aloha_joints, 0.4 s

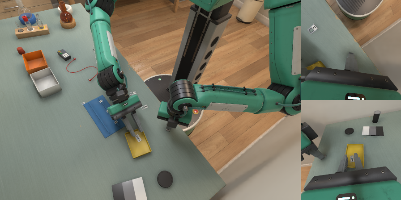R joints 46 4 -77 71 -104 33 -38, 552 234 41, 9 82 -57, 99 -11 0, 21. L joints 8 41 -28 115 40 -98 71, 432 291 17, -1 -1 -100, -55 83 0, 0. Torso joints 735. Camera 731 430 631, -43 -37 -82, -75 66 9
[0.133, 0.711, -0.496, 2.000, 0.700, -1.707, 1.238, 0.00, 0.794, 0.076, -1.338, 1.244, -1.821, 0.577, -0.655, 0.19, 0.735]

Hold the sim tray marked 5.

[0.129, 0.708, -0.500, 1.991, 0.693, -1.697, 1.235, 0.00, 0.794, 0.076, -1.338, 1.243, -1.820, 0.577, -0.655, 0.19, 0.735]
